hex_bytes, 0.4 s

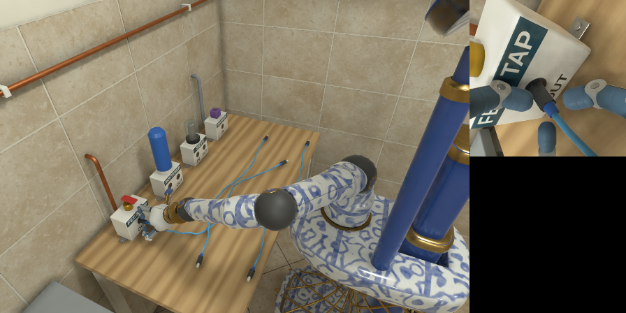R -347 856 709, -73 60 32, 55 80 -25, 32, tips 0 -23 131, 21 12 132, -21 11 132. Camera 907, -2 63 78, 100 3 0

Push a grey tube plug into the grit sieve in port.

7F8817765800800800C3F8007F780D800800800800800800
